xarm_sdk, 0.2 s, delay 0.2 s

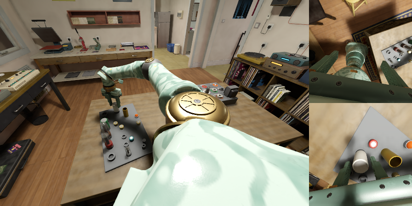R 496 -534 76, 0 0 -100, -100 2 0, 50. L 410 13 376, 0 0 -100, 0 -100 0, 110. Base. Head -72 39. Camera 74 -73 547, 24 -74 -63, -95 -31 0
right.set_servo_cartesian([496.5, -534.2, 76.3, -179.8, 0.1, -91.4])
right.set_gripper_position(383)
left.set_servo_cartesian([409.8, 13.4, 376.3, 179.9, -0.1, 0.0])
left.set_gripper_position(850)
base.move(0.0, 0.0, 0.0)
head.move(-72.0, 39.1)

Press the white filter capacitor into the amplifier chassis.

right.set_servo_cartesian([496.1, -534.4, 69.3, -179.7, 0.0, -91.4])
left.set_servo_cartesian([409.5, 13.4, 376.5, 179.8, -0.2, 0.0])
base.move(0.0, 0.2, 0.0)
